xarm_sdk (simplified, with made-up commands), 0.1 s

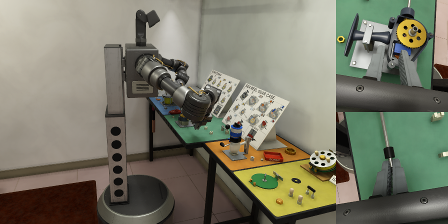R 353 -244 60, -7 53 -85, 99 14 0, 4. L 337 -8 68, 10 -71 -70, -99 -14 0, 24. Base. Camera -48 -1564 642, 16 93 -34, 99 -16 2
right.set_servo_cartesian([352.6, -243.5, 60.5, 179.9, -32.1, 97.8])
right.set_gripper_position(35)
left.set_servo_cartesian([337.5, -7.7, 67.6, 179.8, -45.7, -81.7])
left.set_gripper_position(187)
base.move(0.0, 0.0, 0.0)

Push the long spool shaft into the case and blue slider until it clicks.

right.set_servo_cartesian([352.8, -242.1, 60.5, 180.0, -32.1, 98.0])
right.set_gripper_position(0)
left.set_servo_cartesian([337.7, -5.9, 61.7, 180.1, -44.8, -82.0])
